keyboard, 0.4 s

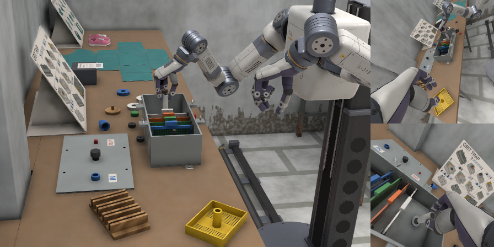R -57 630 1670, 0 100 0, -99 0 -16, 7, tips 15 31 124, 16 59 125, 7 45 63, -10 43 56, -22 41 51. L 220 434 1100, 0 100 0, 77 0 -64, 24, tips 15 -28 124, 24 -66 125, 6 -66 125, -10 -40 66, -21 -39 60. Base. Camera 752, 1 40 92, 100 -3 0

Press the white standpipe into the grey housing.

R> f18 x7
